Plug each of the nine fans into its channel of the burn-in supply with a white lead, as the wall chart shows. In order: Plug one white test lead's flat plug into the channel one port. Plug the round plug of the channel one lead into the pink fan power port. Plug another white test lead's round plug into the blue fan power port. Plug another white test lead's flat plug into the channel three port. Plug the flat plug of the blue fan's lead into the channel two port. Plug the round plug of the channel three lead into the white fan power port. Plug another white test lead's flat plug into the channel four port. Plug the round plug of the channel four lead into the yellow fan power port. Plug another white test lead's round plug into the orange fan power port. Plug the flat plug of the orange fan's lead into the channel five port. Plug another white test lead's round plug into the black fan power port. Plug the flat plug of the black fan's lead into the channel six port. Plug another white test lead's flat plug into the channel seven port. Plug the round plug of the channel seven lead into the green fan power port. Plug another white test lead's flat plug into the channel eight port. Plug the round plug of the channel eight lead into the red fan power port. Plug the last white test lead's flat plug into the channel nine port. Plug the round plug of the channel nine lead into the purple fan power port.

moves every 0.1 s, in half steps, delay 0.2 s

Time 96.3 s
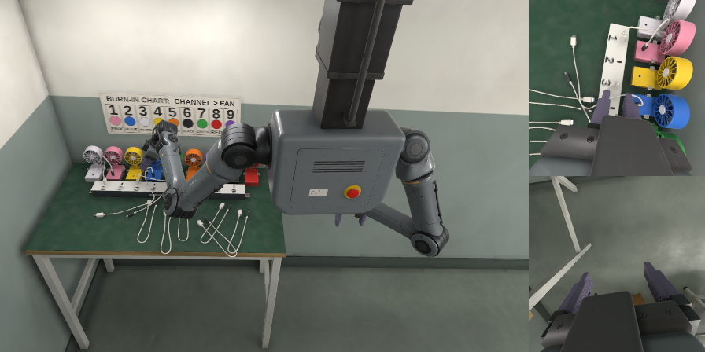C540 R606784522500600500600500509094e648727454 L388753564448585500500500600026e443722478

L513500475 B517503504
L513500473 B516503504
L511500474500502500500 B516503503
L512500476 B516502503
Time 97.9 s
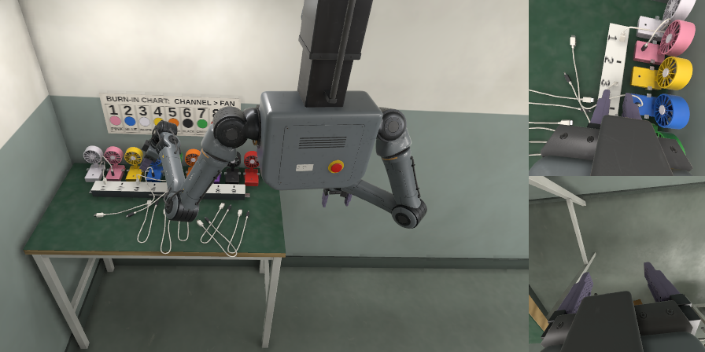C540 R597784551500600500599500512094e641727484 L388753564448585500500500600026e443727480

L507500486500502500500e509502487 B510502502
L507500486 B509502502
L507500488 B508501501
L506500490 B507501501
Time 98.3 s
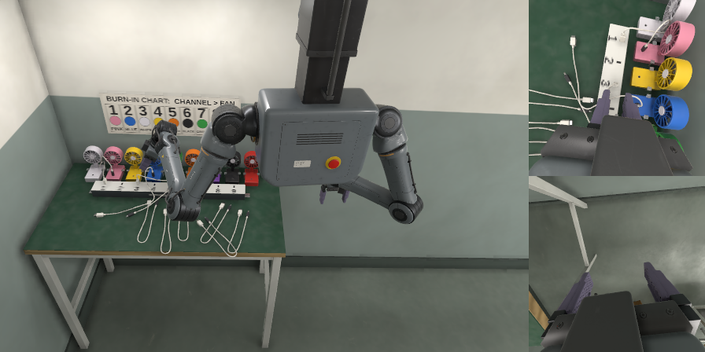C540 R595784555500600500599500513094e640727489 L388753564448585500500500600026e444728480

L506500490 B506501501
L504500491 B505501501
L502500493 B504501501
L503500495 B503500501
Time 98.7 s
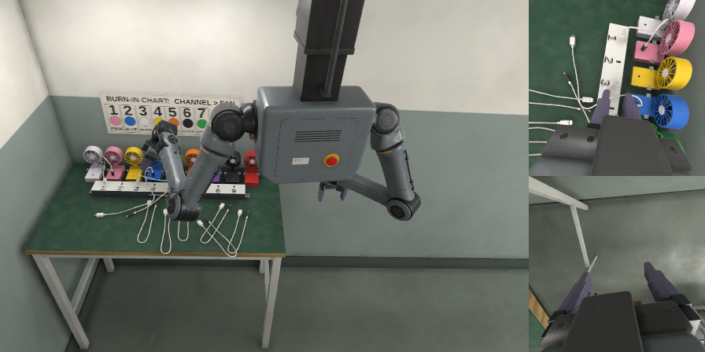C540 R594784559500600500599500514094e639727493 L388753564448585500500500600026e445728480

B503500501
L501500498
hold
hold
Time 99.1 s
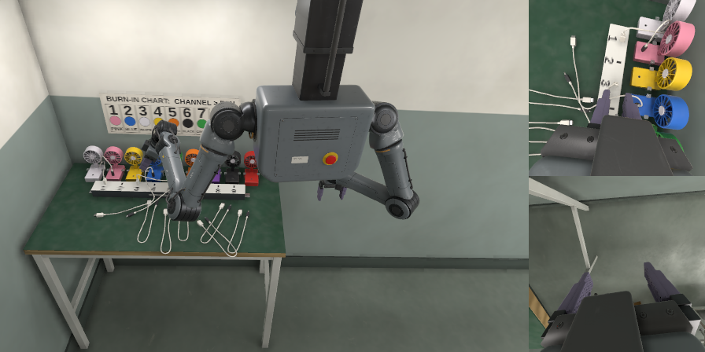C540 R593784560500600500599500514094e638727495 L388753564448585500500500600026e445728481

hold
hold
hold
hold
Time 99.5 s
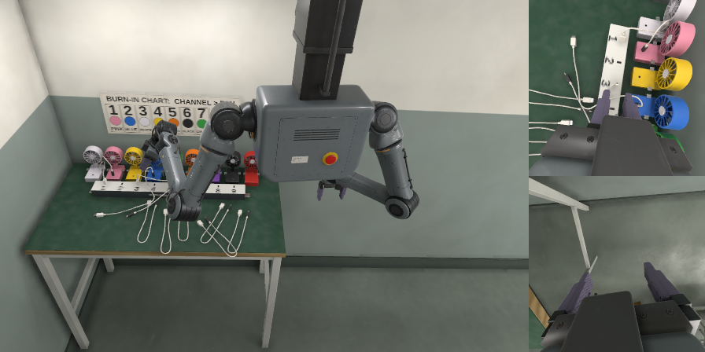C540 R593784561500600500599500514094e638727495 L388753564448585500500500600026e445728481

hold
Le491494496
Le481488490
Le475484490
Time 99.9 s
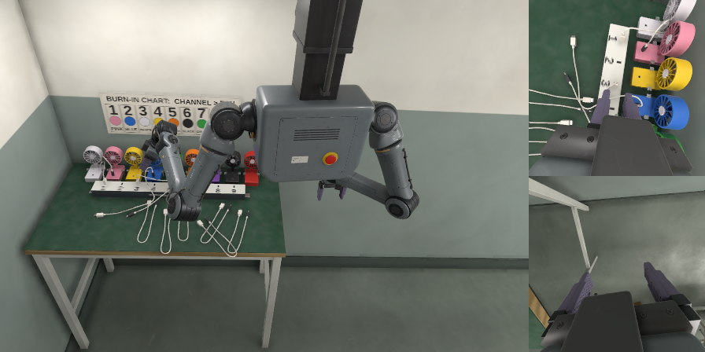C540 R593784561500600500599500514094e638727495 L388753564448585500499500600026e445728481

Le473484492
Le472484495
Le470482497
Le469480500
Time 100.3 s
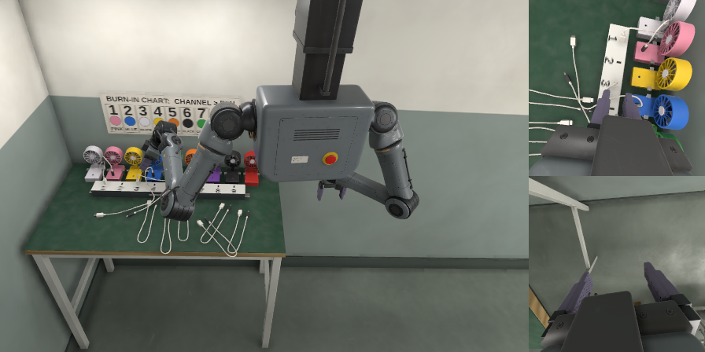C540 R593785561500600500599500514094e638727495 L388753564448585500500500600026e440725479

Le469480502
Le468480506
Le467480508
Le471480509
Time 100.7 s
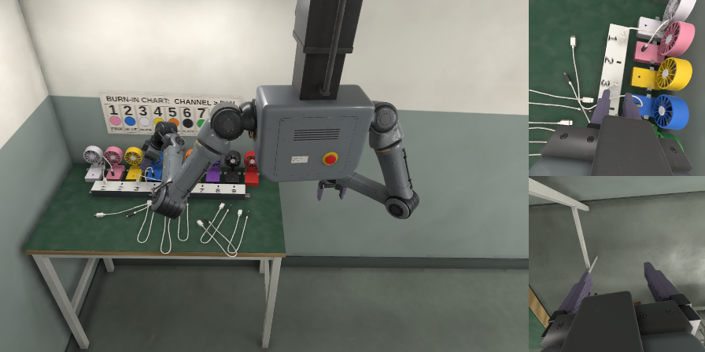C540 R593784561500600500599500514094e638727495 L388753564448585500500500600026e433721478

hold
hold
hold
hold
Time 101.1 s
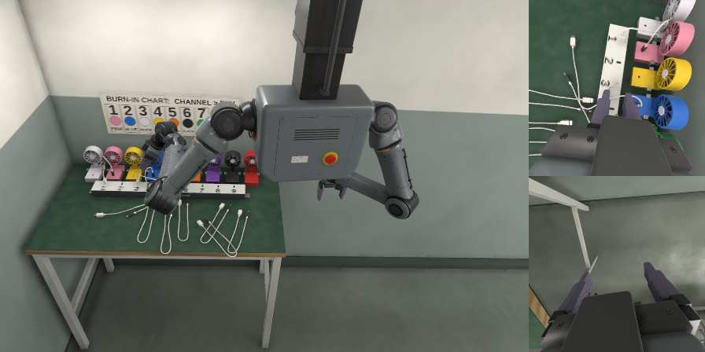C540 R593784561500600500599500514094e638726495 L388753564448585500500500600026e428717480

hold
L497500497496506501500
L492502494490512502500
L489504488486518502500
L486506485482524503500
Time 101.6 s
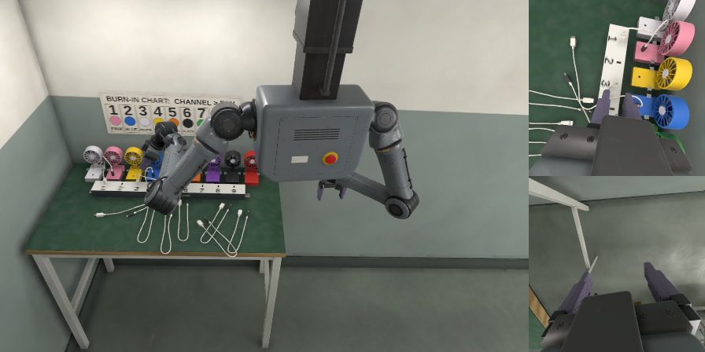C540 R593784561500600500599500514094e638726495 L387753563447585500501501600026e428717480

L486506485481526505500
L486506485481524505500
L486506485480524503500
L486504485480526503500
